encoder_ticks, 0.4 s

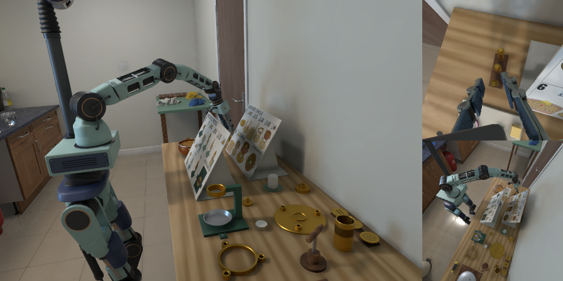R joints -28 69 17 48 -26 41 17, 691 440 118, 37 20 -91, 49 -87 1, 36. Torso joints 436. Base. Camera 290 -1101 565, 17 93 -31, 98 -20 -6
1730,2832,2239,2593,1757,2514,2245,36,436,0,0,2048

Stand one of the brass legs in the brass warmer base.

1724,2878,2228,2575,1754,2481,2250,36,436,0,0,2048
